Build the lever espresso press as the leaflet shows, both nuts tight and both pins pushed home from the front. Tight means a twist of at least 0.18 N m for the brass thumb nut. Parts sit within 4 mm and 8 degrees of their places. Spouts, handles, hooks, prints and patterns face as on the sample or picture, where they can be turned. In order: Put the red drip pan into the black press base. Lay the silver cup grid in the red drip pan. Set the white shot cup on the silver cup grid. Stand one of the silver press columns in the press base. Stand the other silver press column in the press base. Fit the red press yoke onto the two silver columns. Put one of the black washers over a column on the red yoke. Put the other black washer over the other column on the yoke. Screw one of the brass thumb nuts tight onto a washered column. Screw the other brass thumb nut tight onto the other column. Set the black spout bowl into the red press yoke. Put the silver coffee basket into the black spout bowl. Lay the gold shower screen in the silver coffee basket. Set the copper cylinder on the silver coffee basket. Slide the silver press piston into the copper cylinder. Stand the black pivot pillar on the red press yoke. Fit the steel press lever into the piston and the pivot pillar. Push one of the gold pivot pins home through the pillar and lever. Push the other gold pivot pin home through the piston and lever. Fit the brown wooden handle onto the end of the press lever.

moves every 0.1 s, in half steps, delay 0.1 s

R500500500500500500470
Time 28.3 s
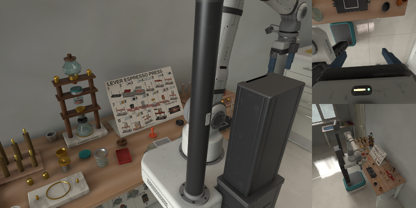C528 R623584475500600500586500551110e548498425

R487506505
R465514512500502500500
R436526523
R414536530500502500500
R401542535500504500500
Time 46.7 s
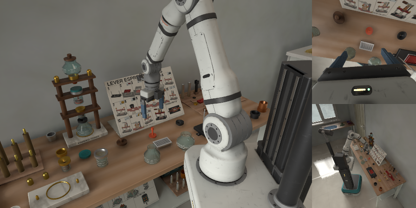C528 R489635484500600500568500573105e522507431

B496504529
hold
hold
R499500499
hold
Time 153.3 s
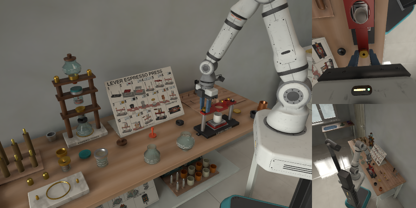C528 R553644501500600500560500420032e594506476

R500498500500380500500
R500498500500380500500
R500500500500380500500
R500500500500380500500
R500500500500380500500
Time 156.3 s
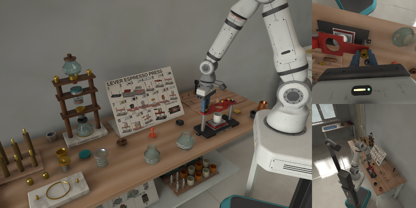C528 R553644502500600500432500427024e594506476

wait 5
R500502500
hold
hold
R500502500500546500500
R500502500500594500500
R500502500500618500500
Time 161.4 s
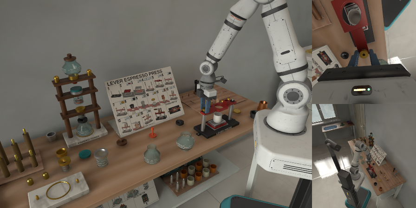C528 R553645501499600499543500410032e594506476

R500498500500380500500
R500500500500380500500
R500500500500380500500
R500500500500380500500
R500500500500380500500
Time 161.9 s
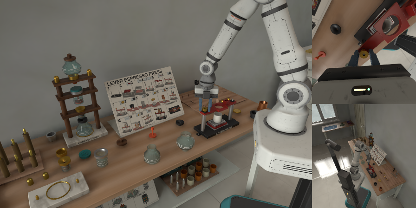C528 R553645502500600500600500494032e594506476

R500500500500380500500
R500500500500380500500
R500500500500380500500
R500500500500382500500
R500500500500382500500
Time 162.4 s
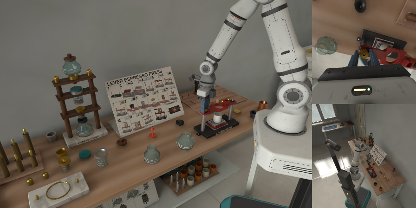C528 R553645502500600500545500589032e594506476

R500500500500380500500
R500500500500380500500
R501500501500380500500
R500498500500380500500
R500498500500380500500
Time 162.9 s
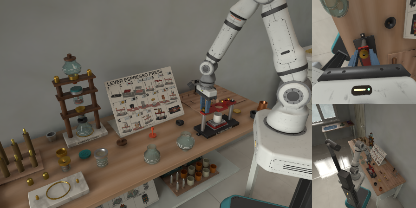C528 R553645502500600500453500589032e594506476

R500500500500380500500
R500500500500380500500
R500500500500380500500
R500500500500380500500
R500500500500380500500
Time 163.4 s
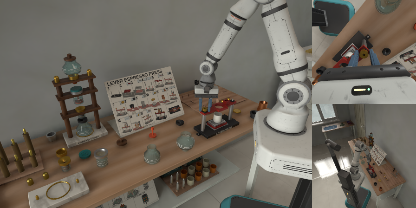C528 R553645502500600500400500502032e594506476

R500500500500380500500
R500498500499388501500
R501498499499428501500
hold
hold
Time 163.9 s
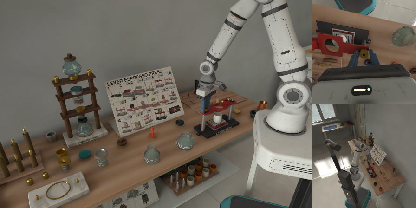C528 R553645501499600500432499427032e594506476

R500500500500500500500
hold
R500500500500500500492
hold
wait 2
R500500500500500500492
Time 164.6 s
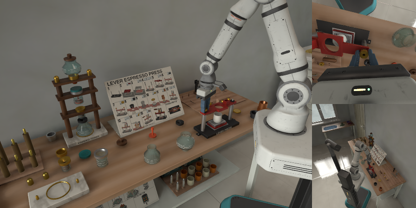C528 R553645502499600500432499426026e594506476

hold
hold
hold
R500500500500546500500
R500500500500594500500
R500500500500618500500
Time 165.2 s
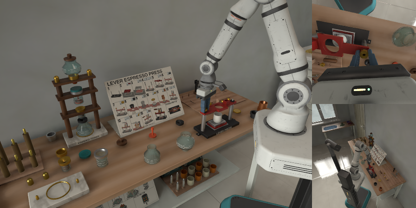C528 R553645502499600500425499434025e594506476

R500500500500620500500
R500500500500620500500
R500500500500620500500
R500500500500620500500
R500500500500620500500
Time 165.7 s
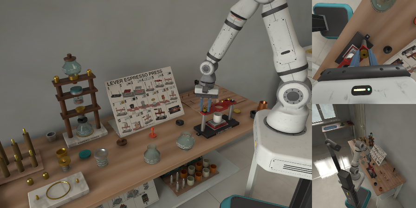C528 R553645502499600500410499543025e594506476

R500500500500620500500
R500500500500620500500
R500500500500620500500
R501500499500620500500
R501500499500620500500
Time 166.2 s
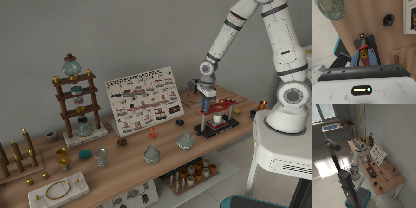C528 R553645502499600501483499598025e594506476

R501500499500620500500
R501500499500620500500
R501500499500620500500
R501500499499620501500
R501500499499620501500
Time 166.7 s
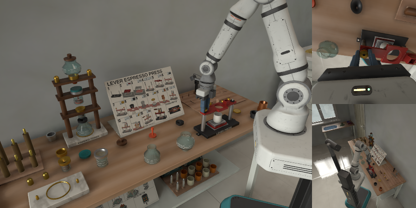C528 R553645502500600501577500563025e594506476

R501500499500620500500
R501500499500620500500
R500500497499620501500
R500500497499620501500
R500500497500620500500
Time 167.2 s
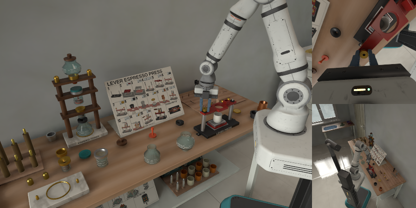C528 R553645502500600500589500454025e594506476

R500500497500620500500
R499500499500620500500
R499500499499620501500
R499500499499620501500
R499500499500612500500
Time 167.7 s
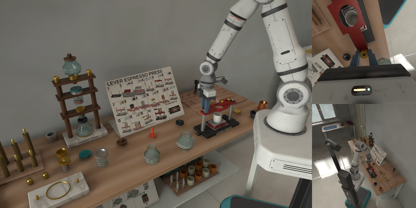C528 R553645502499600500503500400025e594506476

R499500499500574500500
hold
R500500500500506500500
hold
hold
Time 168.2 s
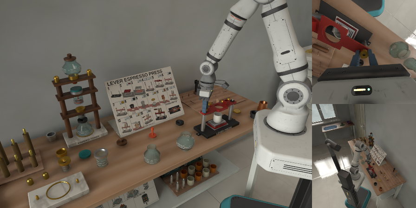C528 R553645502499600500460500408025e594506476

R500500500500500500510
R500500500500500500507
hold
hold
R500500500500492500500
R500500500500452500500
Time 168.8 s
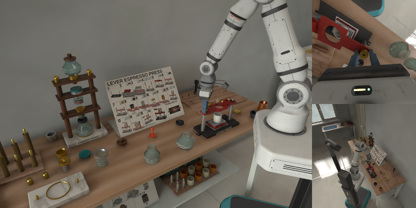C528 R553645502499600500461500408032e594506476

R500500500500408500500
R500500500500384500500
R500500500500380500500
R500500500500378500500
R500500500500378500500
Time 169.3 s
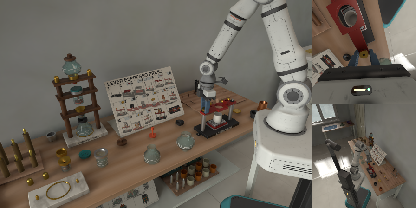C528 R553645502500600500543500410032e594506476

R500500500500380500500
R500500500500380500500
R500498500500380500500
R500498500500378500500
R500500500500378500500
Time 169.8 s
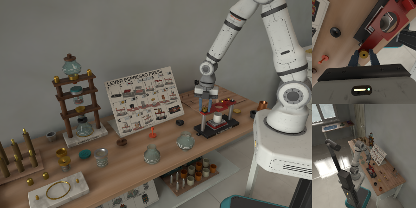C528 R553645502500600500599500484032e594506476

R500500500500380500500
R500500500500380500500
R500500500500386500500
R500500500500426500500
R500500500500470500500
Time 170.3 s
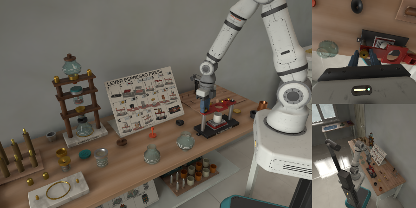C528 R553645502499600500563500578032e594506476

hold
hold
R500500500500500500492
hold
hold
R500498500500502500492
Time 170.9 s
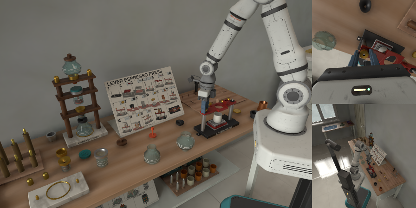C528 R553645502499600500552500586026e594506476

hold
hold
R500498500500500500492
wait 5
R500496500
hold
hold
R500496500500546500500
R500496500500594500500
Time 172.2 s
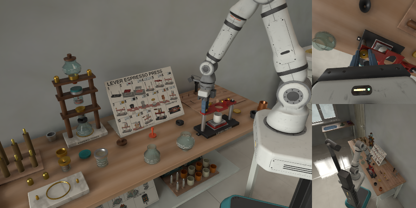C528 R553645502499600500561500579025e594506476

R500496500500618500500
R500496500500618500500
R500496500500618500500
R500498500500620500500
R500498500499620499500
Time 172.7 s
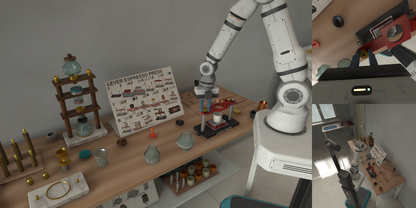C528 R553645502499600500600501497025e594506476

R500498500499620499500
R500498500500620500500
R500498500500612500500
R500498500500572500500
R500498500500530500500
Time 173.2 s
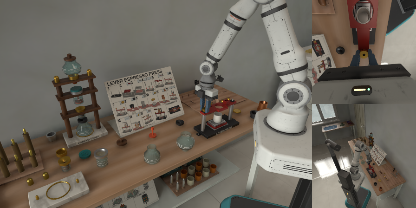C528 R553645502499600500549500413024e594506476

hold
hold
R500498500500546500500
R500498500500580500500
R500498500500566500500
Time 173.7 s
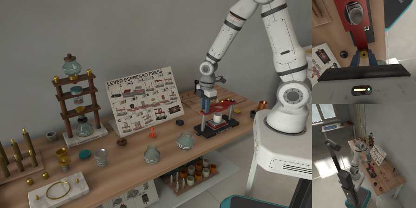C528 R553645502499600500522500402025e594506476

R500498500500528500500
hold
hold
R500498500500502500512
hold
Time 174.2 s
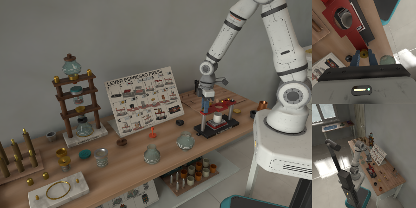C528 R553645502499600500510500401026e594506476

hold
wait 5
R501502499
hold
hold
hold
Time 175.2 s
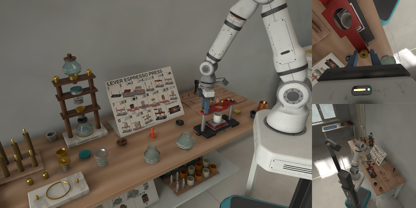C528 R553645501499600500509500400037e594506476

R501476501500498500506
R502454507500492500500
R508452524500466500500
R515470543500438500500
R518486557500422500500
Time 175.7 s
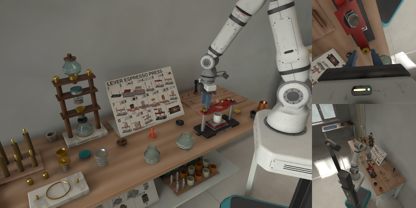C528 R555637506499600500532500405043e600503474

R519494560500418500500
R520502558500418500500
R520508558501418499500
R519512560501418499500
R520514558500416500500
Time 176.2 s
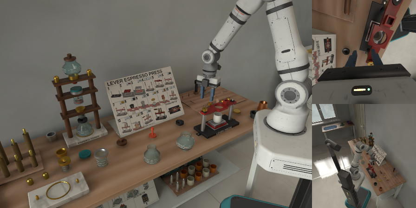C528 R560638520500600500583500444043e601505480

R520518558500416500500
R520522558500418500500
R520526558500418500500
R520530558500418500500
R520532558501416501500
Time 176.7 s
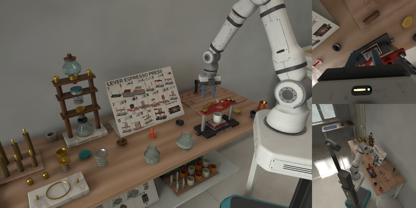C528 R566644536500600499598500521043e599510493

R518534557501416501500
R520536558501418499500
R519536560501418499500
R520536558500418500500
R518536557500418500500
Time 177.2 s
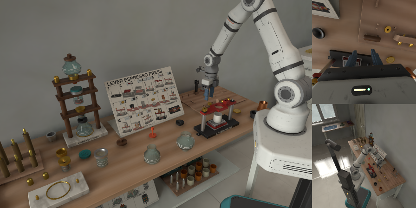C528 R571653552500600500559500581043e598518506

R520536558501418501500
R519536560501416501500
R520536558500416500500
R518536557500418500500
R518534554500422500500
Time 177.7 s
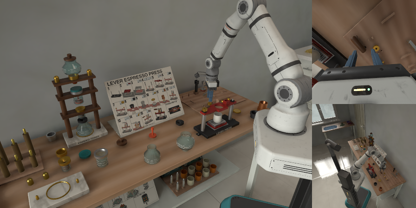C528 R576663567500600500489500599043e599527519

R518530552500428500500
R515524540503442500500
R508516526503460500500
R505508513500480500500
R500502506500494500500
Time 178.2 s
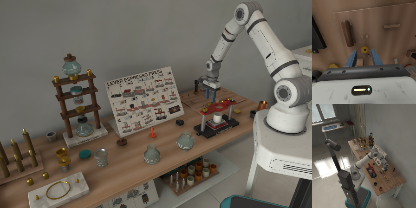C528 R579668575500600500448500585043e600534525

hold
hold
R501518499
R501538501
R501542501
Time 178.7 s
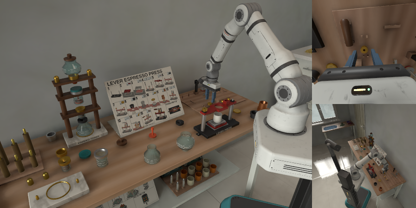C528 R579672576500600500448500585043e599536527

R500530500
R501516499
hold
hold
hold
R500498500500500500492
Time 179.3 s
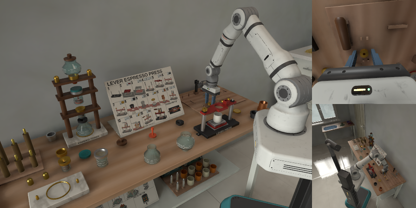C528 R579676576500600500448500585043e598539529

hold
R500500500
R500500500500500500492
hold
R500500500500500500492
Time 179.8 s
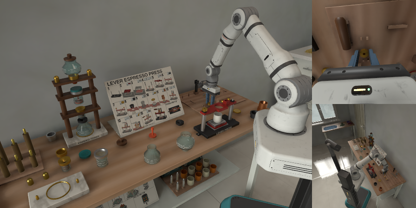C528 R579676576500600500448500585027e598539529

hold
hold
hold
R501500499500500500492
hold
hold
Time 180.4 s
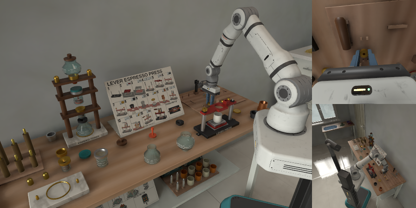C528 R579676576500600500448500585023e598539529

hold
R500480500
R500458497500498500500
R507438477499486501500
R518432454499472501500
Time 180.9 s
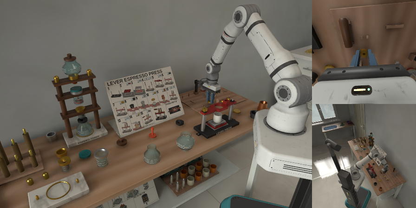C528 R580669574500600500445500583023e600534525

R524432438500464500500
R525434431500460500500
R525438428500460500500
R526438429500460500500
R526438429500460500500
